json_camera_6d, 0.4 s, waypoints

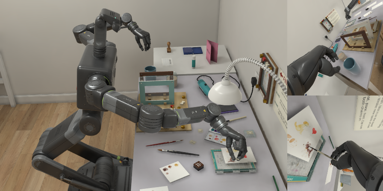R 401 269 1487, -2 98 -21, 98 -2 -20, 3, tips 15 36 125, 24 53 125, 6 55 125, -10 40 64, -21 39 58. L 5 -298 2186, 27 91 33, -68 -6 73, 22, tips 15 -28 124, 24 -65 125, 6 -65 125, -10 -41 66, -21 -39 60. Base. Camera 1117, -5 -85 -53
{"right": {"position": [0.401, 0.269, 1.487], "rotation": [0.201, 0.207, 0.958, 0.979, -0.024, -0.200], "gripper": 0.003, "thumb": [0.015, 0.036, 0.125], "index": [0.024, 0.053, 0.125], "middle": [0.006, 0.055, 0.125], "ring": [-0.010, 0.040, 0.064], "little": [-0.021, 0.039, 0.058]}, "left": {"position": [0.005, -0.298, 2.186], "rotation": [-0.684, 0.417, -0.599, -0.679, -0.064, 0.731], "gripper": 0.022, "thumb": [0.015, -0.028, 0.124], "index": [0.024, -0.065, 0.125], "middle": [0.006, -0.065, 0.125], "ring": [-0.010, -0.041, 0.066], "little": [-0.021, -0.039, 0.060]}, "base": [0.000, 0.000, 0.000]}

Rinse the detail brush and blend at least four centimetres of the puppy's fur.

{"right": {"position": [0.395, 0.268, 1.486], "rotation": [0.200, 0.208, 0.957, 0.980, -0.024, -0.199], "gripper": 0.000, "thumb": [0.015, 0.038, 0.124], "index": [0.024, 0.051, 0.125], "middle": [0.006, 0.055, 0.125], "ring": [-0.010, 0.040, 0.064], "little": [-0.021, 0.039, 0.059]}, "left": {"position": [0.005, -0.298, 2.187], "rotation": [-0.684, 0.416, -0.599, -0.679, -0.064, 0.731], "gripper": 0.022, "thumb": [0.015, -0.028, 0.124], "index": [0.023, -0.065, 0.125], "middle": [0.006, -0.065, 0.125], "ring": [-0.010, -0.041, 0.066], "little": [-0.021, -0.039, 0.060]}, "base": [0.000, 0.000, 0.000]}
